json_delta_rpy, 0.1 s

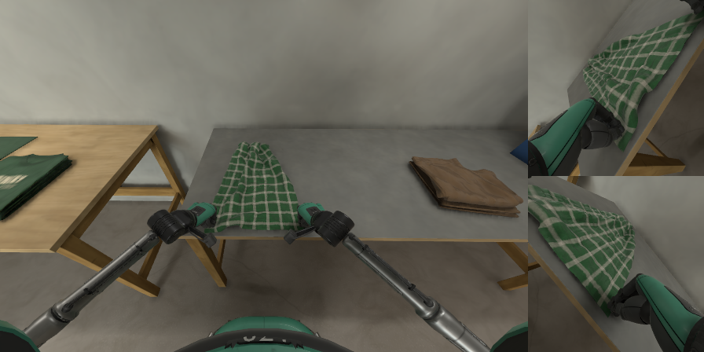R 417 -138 23, 8 -8 -99, 97 24 6, 0, tips 15 51 123, 23 52 126, 5 46 125, -13 47 122, -28 49 109. L 421 190 16, 9 8 -99, -93 37 -5, 0, tips 15 -49 123, 22 -53 126, 6 -48 125, -12 -47 122, -28 -49 110. Base. Head 0 42. Camera 107 0 578, 71 0 -71, 0 -100 0

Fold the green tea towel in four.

{"right": {"position": {"x": 7.1, "y": 0.5, "z": -1.1}}}
